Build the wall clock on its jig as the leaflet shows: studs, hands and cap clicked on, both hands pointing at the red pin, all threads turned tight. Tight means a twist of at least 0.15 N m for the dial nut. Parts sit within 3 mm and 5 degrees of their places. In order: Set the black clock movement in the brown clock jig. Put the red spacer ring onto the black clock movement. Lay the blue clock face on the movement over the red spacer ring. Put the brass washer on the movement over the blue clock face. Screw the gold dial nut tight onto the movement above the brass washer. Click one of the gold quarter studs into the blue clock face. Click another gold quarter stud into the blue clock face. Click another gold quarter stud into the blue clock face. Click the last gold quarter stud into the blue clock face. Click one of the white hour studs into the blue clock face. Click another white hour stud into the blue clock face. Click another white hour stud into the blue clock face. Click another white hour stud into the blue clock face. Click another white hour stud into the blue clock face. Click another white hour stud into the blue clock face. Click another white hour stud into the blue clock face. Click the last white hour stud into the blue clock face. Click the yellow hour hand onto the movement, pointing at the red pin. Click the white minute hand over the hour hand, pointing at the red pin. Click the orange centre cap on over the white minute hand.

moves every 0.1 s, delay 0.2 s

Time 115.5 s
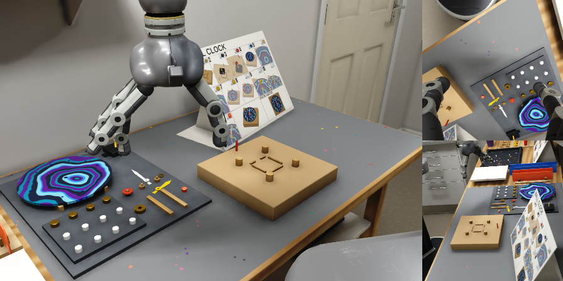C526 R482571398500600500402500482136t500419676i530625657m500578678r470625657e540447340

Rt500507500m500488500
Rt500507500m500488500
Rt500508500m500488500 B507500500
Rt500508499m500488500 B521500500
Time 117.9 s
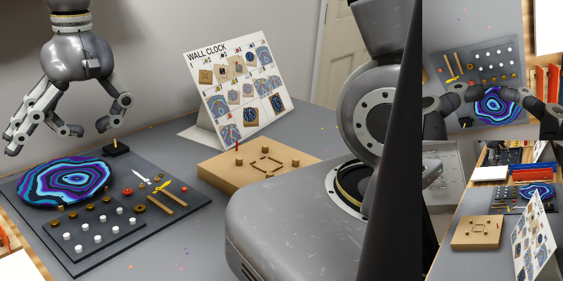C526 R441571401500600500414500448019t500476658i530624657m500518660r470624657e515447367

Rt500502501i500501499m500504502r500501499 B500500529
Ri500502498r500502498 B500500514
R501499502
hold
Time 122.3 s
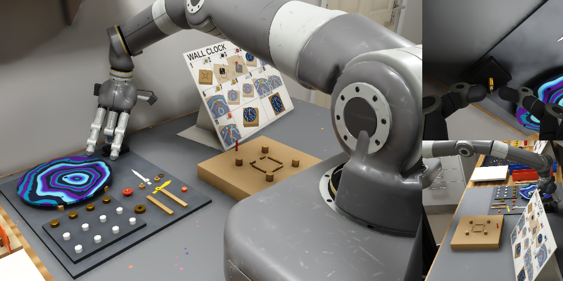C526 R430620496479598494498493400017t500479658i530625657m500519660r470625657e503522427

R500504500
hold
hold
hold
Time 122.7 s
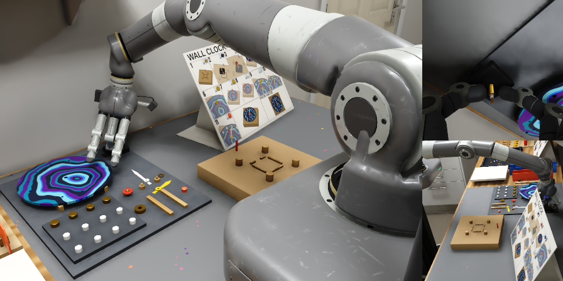C526 R430623496479598494498493400017t500479658i530625657m500519660r470625657e503523427

Rt500505500m500495500
hold
Rm500495500
Rt500504500m500495500
Rm500495500
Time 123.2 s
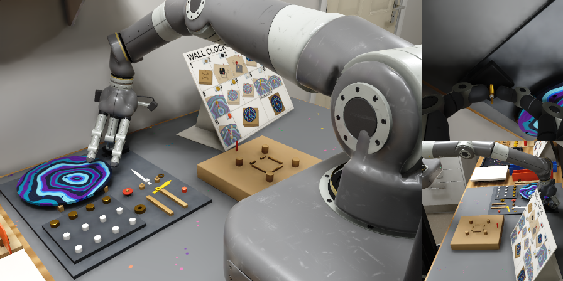C526 R430623496479598494498493400009t500482658i530625657m500515660r470625657e503523427

Rt500504500m500495500
Rt500500499i500499501m500498498r500499501
Rt500501498i500494505m500496497r500494505
R500501500i500493506r500493506
Rt500503498i500493506m500495497r500493506
Rt500503499i500492506m500495498r500492506
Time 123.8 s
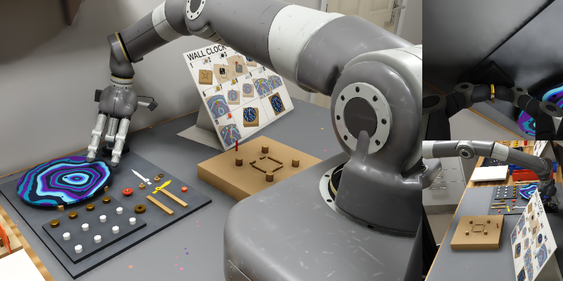C526 R430623496479598494498493400004t500484658i530623658m500512660r470623658e503523427

Ri500492506r500492506
Ri500492506r500492506
Ri500492505r500492505
R500499500
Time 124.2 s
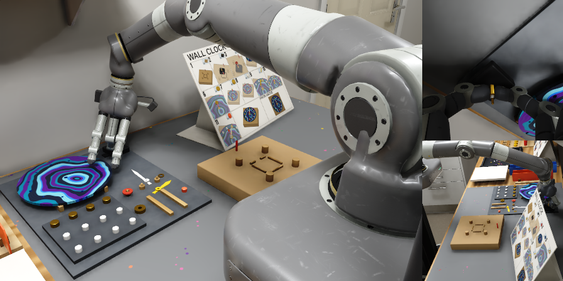C526 R430623496479598494498493400003t500485657i530612667m500511660r470612667e503523427

R500498500
R500497500i500496502r500496502
R501494500
R503490499500501500500i500496502r500496502
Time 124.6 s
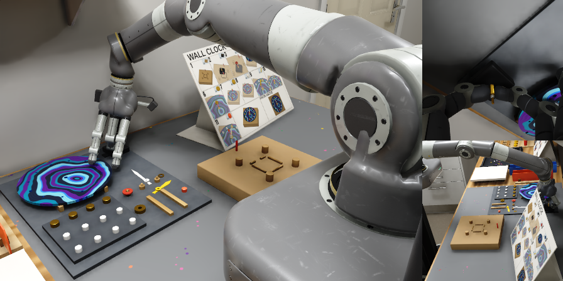C526 R430622496479598494498493400003t500485658i530605671m500511660r470605671e503523427

R510487497500504500500
R521487493500509500500
R530488490500513500500
R537490487499516500500
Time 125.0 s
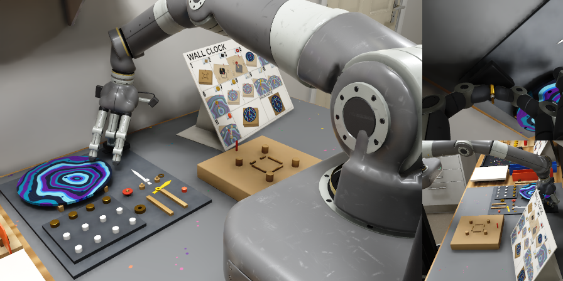C526 R432619495479598494496493400003t500485658i530602673m500511660r470602673e505517427

R542492486499518500500
R546493485499520500500
R551493483499523500500
R555493481500524500500
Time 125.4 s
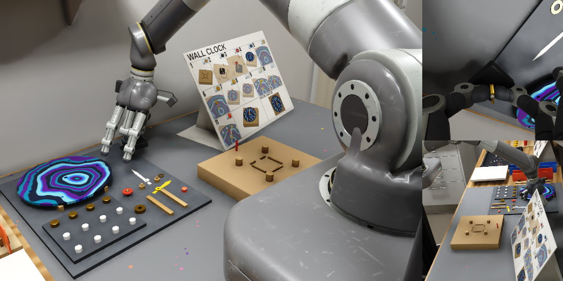C526 R447615490478598500472494404003t500485658i530601673m500511660r470601673e518496426

R557493481500525500500e519460479
R556493481499525499500
R556493481499524499500
R556494481499524499500
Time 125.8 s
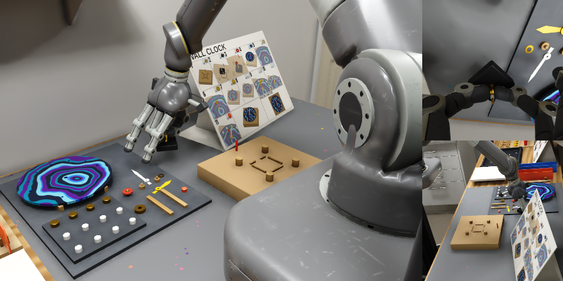C526 R471612482479597508439493421003t500485658i530601673m500511660r470601673e529477418

R556494481499525500500
R555493482499525500500
R555493482499524499500
R554493482499524499500
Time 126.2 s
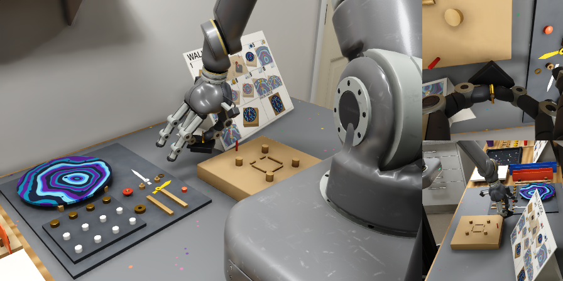C526 R496609474483597515414493449003t500485658i530601673m500511660r470601673e536465408

R551494482499523499500
R545495485500520499500
R535496489500515500500
R524497492499511500500
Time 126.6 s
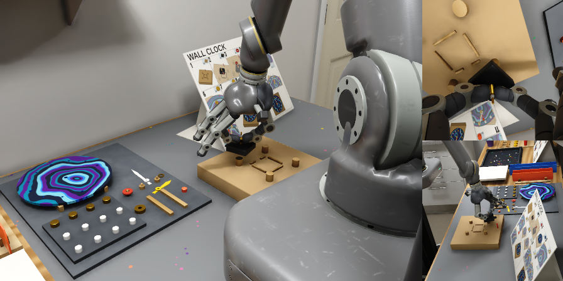C526 R519606466490598520402493484003t500485658i530601673m500511660r470601673e541456399

R516498495499507499500
R509499497500504499500
R505500498500502499500
R503500499
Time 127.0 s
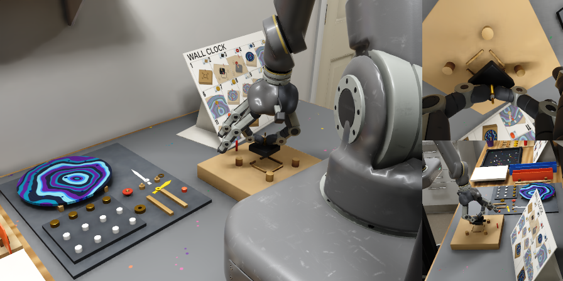C526 R531604462493598521400493502003t500485658i530601673m500511660r470601673e544454395

hold
hold
R500504501500501500500
R500510501
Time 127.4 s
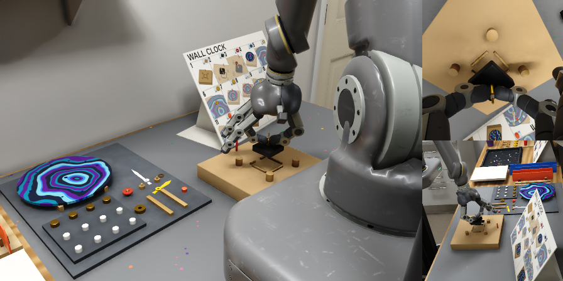C526 R533604462494598521400493504003t500485658i530601673m500511660r470601673e544453395

R500515501500501501500
R501517502500502501500
R501514501
R499510500
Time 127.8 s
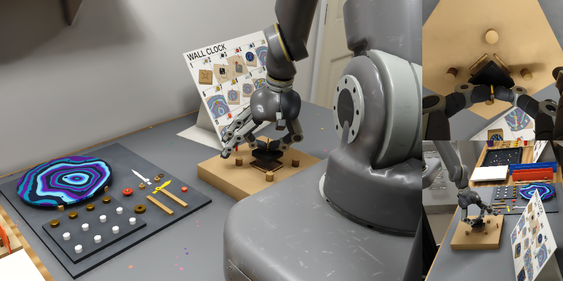C526 R533609462494598521400493506003t500485658i530601673m500511660r470601673e544455398

R499507499
R500505500
R500504500
R500503500t500502499i500499500m500496498r500499500
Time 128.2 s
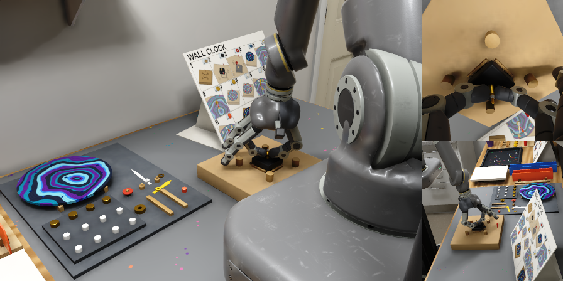C526 R533614463494598521401492507003t500485658i530601673m500511660r470601673e544459403

Rt500501500m500499500
Rt500499500i500501500m500501500r500501500
Rt500498500i500501500m500502500r500501500
Rt500496500m500503500
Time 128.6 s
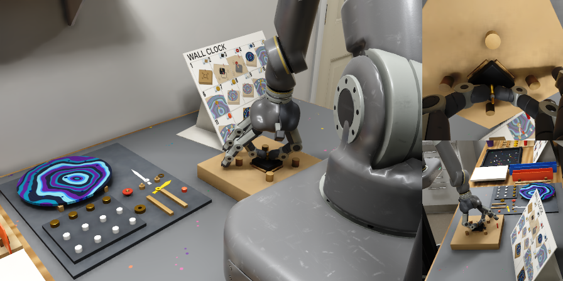C526 R533615463494598521401492507004t500484658i530600673m500512660r470600673e544459403

Rt500495500m500504500
Ri500511493m500506500r500511493
Ri500516490r500516490
Ri500516489r500516489
Ri500513491r500513491
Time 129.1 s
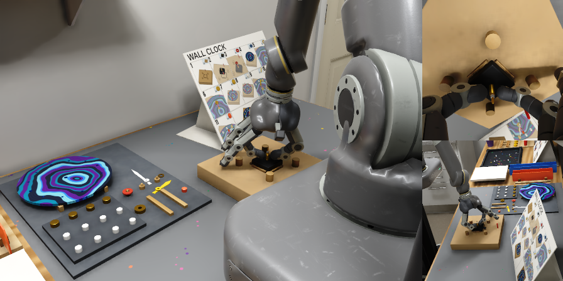C526 R533615463494598521401492507015t500479658i530607670m500517660r470607670e544459403

Ri500508493r500508493
Rr500506495
Ri500503498
hold
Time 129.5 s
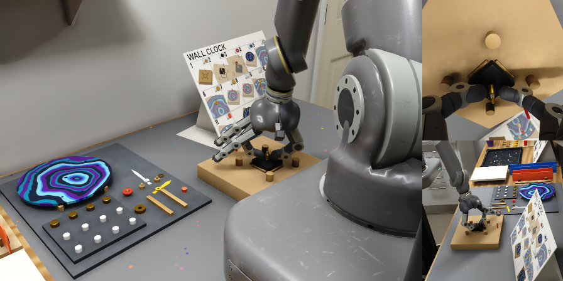C526 R533615463494598521401492507017t500479658i530622659m500519661r470622659e544459403

hold
R500494500t500496500m500504500
R499487499
R496476498500502500500
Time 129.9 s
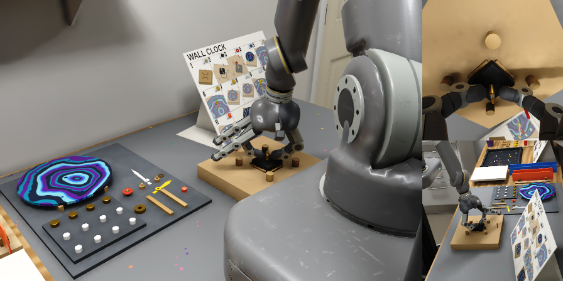C526 R533614463494598521401492507019t500478658i530624657m500520661r470625657e544459403

R489470498499505500500
R475479494498512500500
R462492491497518500500e464497488
R454502490496521499500e464503494
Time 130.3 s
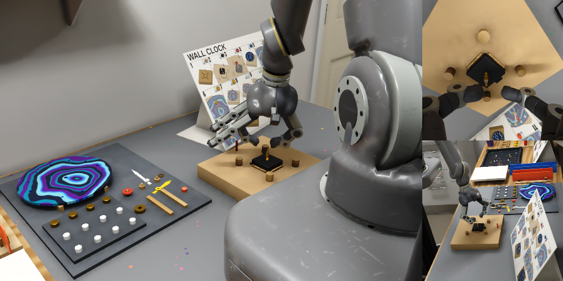C526 R530604462495598521401492513025t500475658i530624657m500523661r470625657e542454396

R453507489496522499500e464508498
R451510488496524500500e460511498
R448511488496525500500e456513497
R444512486496526501500
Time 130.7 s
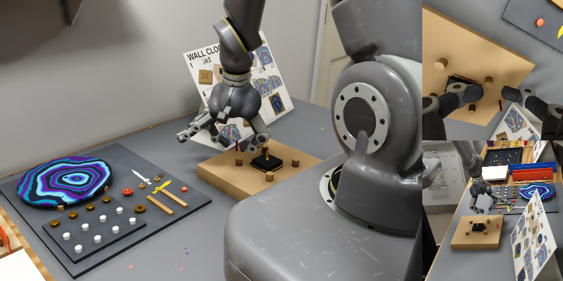C526 R510605457501599516410494544025t500475658i530624657m500523661r470625657e526455393

R444512486496527502500
R445512486496527502500
R444512487497526502500
R445512487497526503500
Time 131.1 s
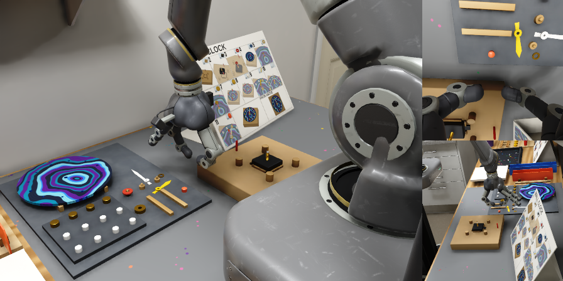C526 R483611450505600507440497580025t500475658i530624657m500523661r470625657e503463390

R447512486497525504500
R453510488498523503500
R462508491498518503500
R471506493499513503500
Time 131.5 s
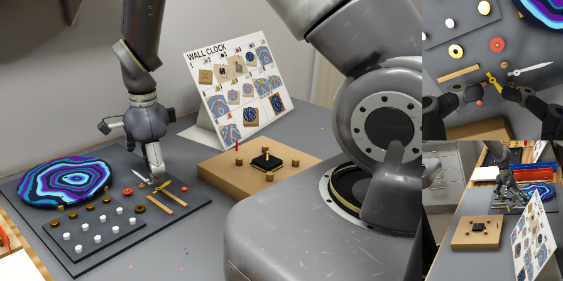C526 R462616445503600502470499595025t500475658i530624657m500523661r470625657e492470388

R482504496500509502500
R489502497500506502500
R493501498
R497501499500501501500
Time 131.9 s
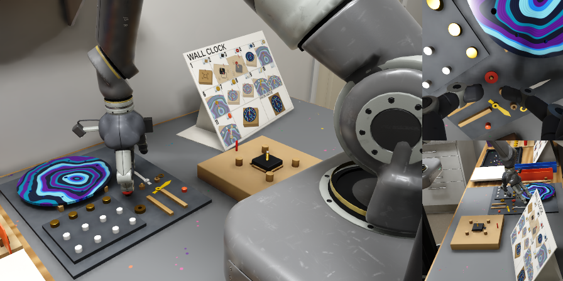C526 R450618442501600500490500599025t500475658i530624657m500523661r470625657e484476386

hold
R500500500500500500500
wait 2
R501506500
R502512500
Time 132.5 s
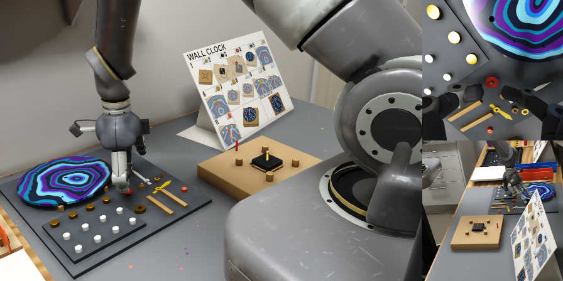C526 R449619442500600500491500600025t500475658i530624657m500523661r470625657e484476386

R502515501
R501513500
R501508500
R500504500
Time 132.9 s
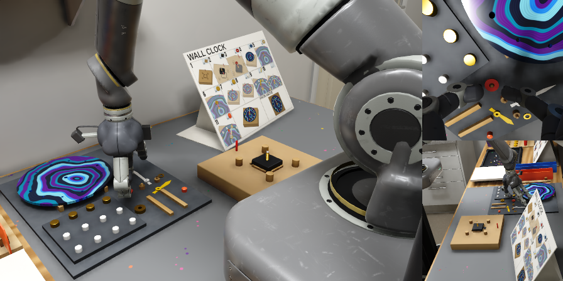C526 R450623442500600500491500600025t500475658i530624657m500523661r470625657e483478387

hold
hold
R500500500t500506500m500495500
Rt500507500m500494500
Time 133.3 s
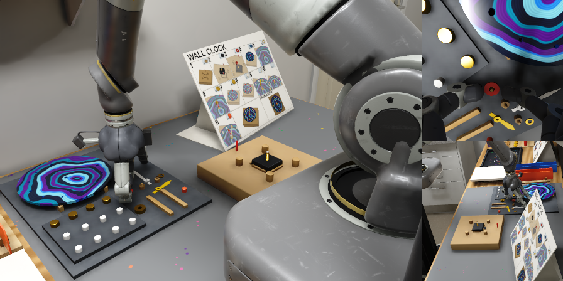C526 R450625442500600500491500600025t500475658i530624657m500523661r470625657e482480388

hold
Rt500501500m500494499
Rt500499499m500496498r500499501
Rt500501498i500496504m500495496r500493506
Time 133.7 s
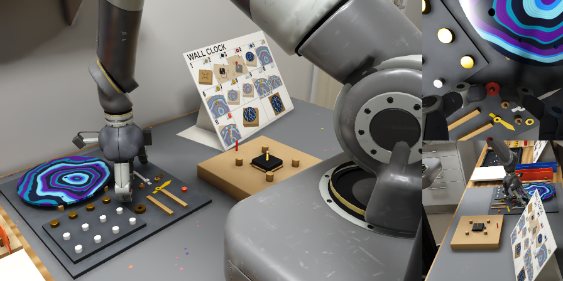C526 R450625442500600500491500600016t500480658i530624657m500519661r470625657e483480388

Ri500492507m500496497
Rt500504499i500491507m500496499r500492506
Ri500492506r500492506
Rr500492506
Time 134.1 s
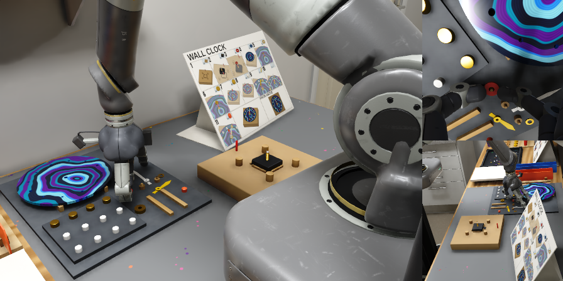C526 R450625442500600500491500600015t500479657i530619662m500517659r470619662e482480388

Ri500493505m500496498r500492505
Ri500493504r500492505
Rr500493504
R500500500i500496502r500492504
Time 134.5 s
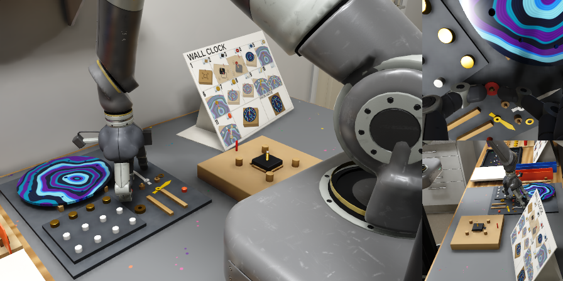C526 R450625442500600500491500600015t500479658i530611668m500517660r470609669e482480388

R500498499i500493504r500493504
R501496499
R502492500i500494503r500496502
R505488502
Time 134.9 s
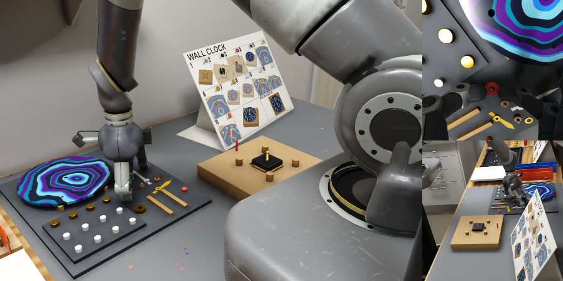C526 R450624442500600501491499600014t500479658i530604672m500517660r470603672e483479388

R519484505
R534482509
R548483512
R556485514
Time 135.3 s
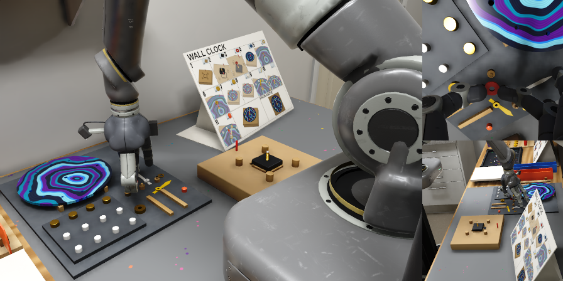C526 R458618444500600501491499600014t500479658i530600674m500517660r470600673e488473388

R559487514
R559488514
R559488514
R559487515
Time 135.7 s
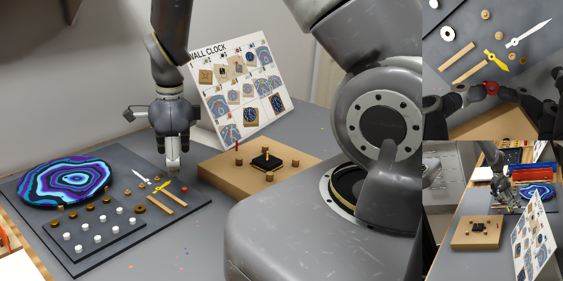C526 R483612450499600500491499600014t500479658i530600674m500517660r470600673e503465392

R559487515
R558488514
R557488514
R554489513
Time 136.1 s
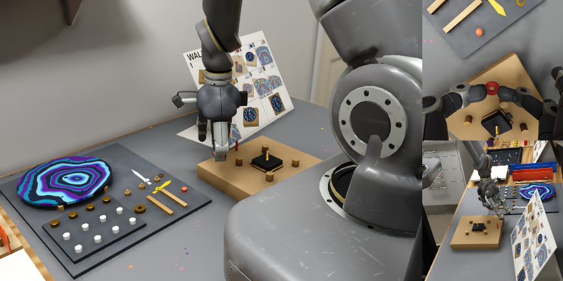C526 R509606456499600500491500600014t500480658i530600674m500517660r470600673e517459395

R545491511
R533493508
R522495505
R514497503
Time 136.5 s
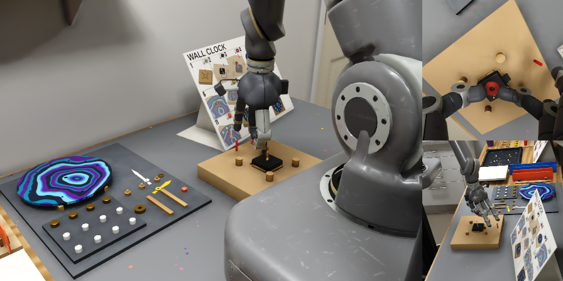C526 R527602461499600500491500600014t500480658i530600674m500517660r470600673e525458397

R508498502
R504499502
hold
hold
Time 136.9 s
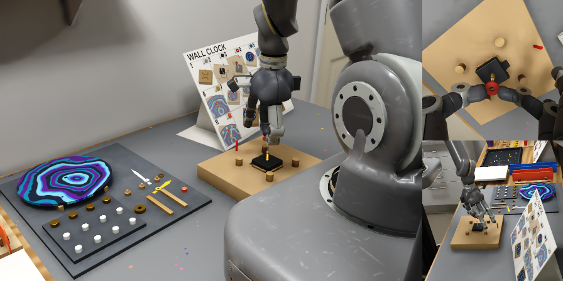C526 R533601462500600500491500600014t500480658i530600674m500517660r470600673e529457397

hold
R500506500
R501513500
R501517500
R500518500
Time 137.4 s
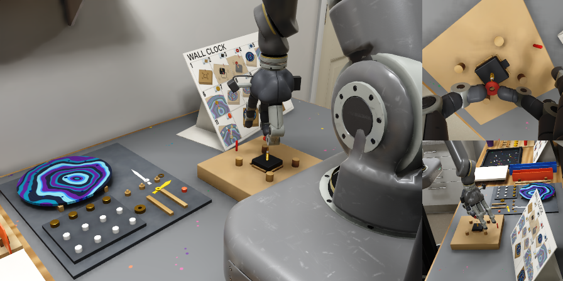C526 R533602462500600500491500600014t500480658i530600674m500517660r470600673e529458398

R500514500
R500509500
R500507500
R500508500
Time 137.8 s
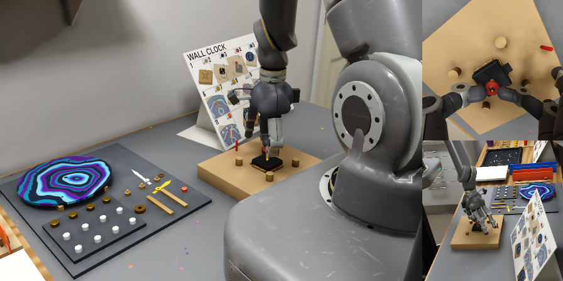C526 R533609462500600500491500600014t500480658i530600674m500517660r470600673e528461403

R500510500
R500510500
R500507500
R500504500t500502498m500497499
